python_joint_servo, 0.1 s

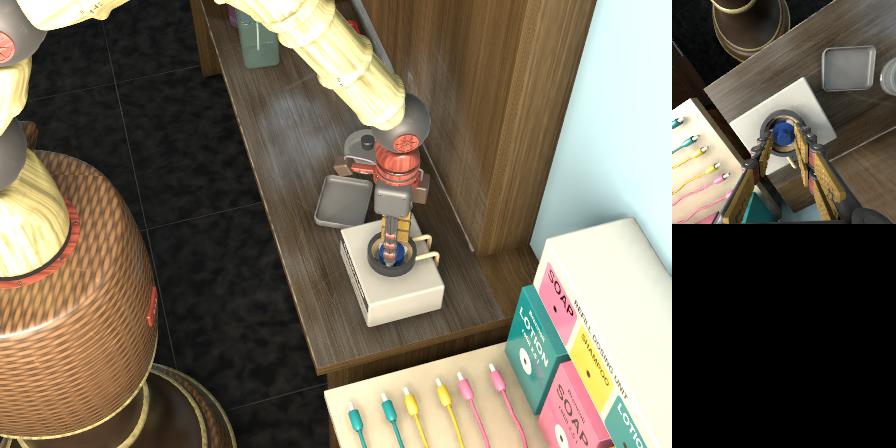R joints -10 23 37 88 0 32 21, 583 100 117, 1 0 -100, 18 98 0, 34. Torso joints 259. Base. Camera 529 -766 1319, -3 60 -80, 100 3 -1
arm.servo_j([-0.180, 0.395, 0.640, 1.544, -0.007, 0.553, 0.371])
arm.gripper.move(0.034)
torso.move(0.259)
base.move(0.000, 0.000, 0.000)

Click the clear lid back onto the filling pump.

arm.servo_j([-0.180, 0.394, 0.640, 1.545, -0.008, 0.552, 0.372])
arm.gripper.move(0.036)
